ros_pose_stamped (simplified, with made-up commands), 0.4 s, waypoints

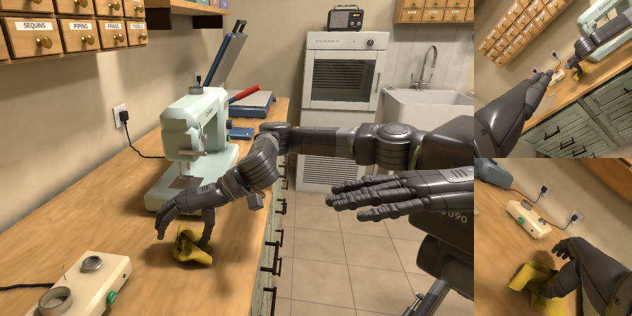R 572 -370 939, 34 -16 -93, 84 -39 37, 76, tips 15 1 124, 21 92 125, 4 92 125, -13 92 122, -28 93 108. L 390 -28 1084, 26 -27 -93, -66 66 -38, 28, tips 55 -104 74, 26 -144 97, 4 -149 107, -18 -145 98, -40 -122 87. Camera 773 150 1358, -51 -77 -39, -83 55 -1
right_pose: {position: {x: 0.5724, y: -0.3704, z: 0.9392}, orientation: {x: 0.828, y: 0.527, z: 0.103, w: 0.160}}
right_gripper: {position: 0.0759}
right_thumb: {thumb_x: 0.0154, thumb_y: 0.0014, thumb_z: 0.1239}
right_index: {index_x: 0.0214, index_y: 0.0923, index_z: 0.1255}
right_middle: {middle_x: 0.0037, middle_y: 0.0923, middle_z: 0.1252}
right_ring: {ring_x: -0.0130, ring_y: 0.0922, ring_z: 0.1217}
right_little: {little_x: -0.0276, little_y: 0.0932, little_z: 0.1078}
left_pose: {position: {x: 0.3899, y: -0.0282, z: 1.0840}, orientation: {x: -0.376, y: 0.907, z: -0.177, w: 0.072}}
left_gripper: {position: 0.0275}
left_thumb: {thumb_x: 0.0553, thumb_y: -0.1041, thumb_z: 0.0744}
left_index: {index_x: 0.0265, index_y: -0.1437, index_z: 0.0969}
left_middle: {middle_x: 0.0044, middle_y: -0.1495, middle_z: 0.1070}
left_ring: {ring_x: -0.0178, ring_y: -0.1449, ring_z: 0.0975}
left_little: {little_x: -0.0399, little_y: -0.1220, little_z: 0.0866}

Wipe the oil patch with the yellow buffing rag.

right_pose: {position: {x: 0.5631, y: -0.3327, z: 1.0580}, orientation: {x: 0.828, y: 0.527, z: 0.103, w: 0.160}}
right_gripper: {position: 0.0761}
right_thumb: {thumb_x: 0.0153, thumb_y: 0.0007, thumb_z: 0.1238}
right_index: {index_x: 0.0219, index_y: 0.0920, index_z: 0.1255}
right_middle: {middle_x: 0.0038, middle_y: 0.0930, middle_z: 0.1246}
right_ring: {ring_x: -0.0131, ring_y: 0.0921, ring_z: 0.1218}
right_little: {little_x: -0.0275, little_y: 0.0934, little_z: 0.1077}
left_pose: {position: {x: 0.3898, y: -0.0284, z: 1.0843}, orientation: {x: -0.375, y: 0.907, z: -0.177, w: 0.072}}
left_gripper: {position: 0.0274}
left_index: {index_x: 0.0264, index_y: -0.1435, index_z: 0.0971}
left_middle: {middle_x: 0.0044, middle_y: -0.1520, middle_z: 0.1032}
left_ring: {ring_x: -0.0177, ring_y: -0.1449, ring_z: 0.0976}
left_little: {little_x: -0.0405, little_y: -0.1233, little_z: 0.0845}
